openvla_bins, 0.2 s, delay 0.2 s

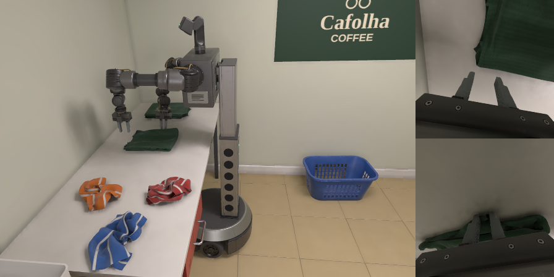R -331 -72 2142, -2 100 5, 99 3 -14, 21. L -535 -53 1849, 5 89 46, 99 3 -15, 43. Base. Camera 1723, -4 -89 -46

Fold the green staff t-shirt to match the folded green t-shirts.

128 128 128 128 128 128 37 128 128 128 128 128 128 99 128 128 128
